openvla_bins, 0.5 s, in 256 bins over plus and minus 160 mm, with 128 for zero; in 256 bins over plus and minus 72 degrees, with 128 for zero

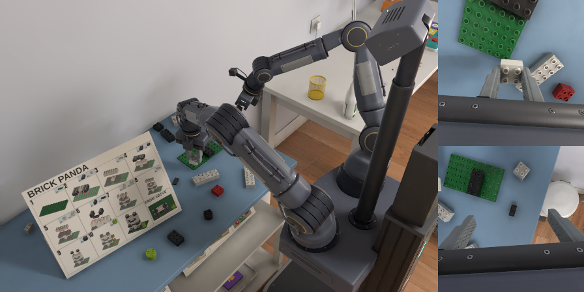R 70 -129 1646, -35 58 74, 38 -63 67, 110. L -90 44 1614, 4 74 68, 90 27 -34, 30. Base. Camera 1193, -3 -73 -68

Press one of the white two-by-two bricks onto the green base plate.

129 128 128 129 128 128 254 130 95 171 129 149 149 0 128 128 128
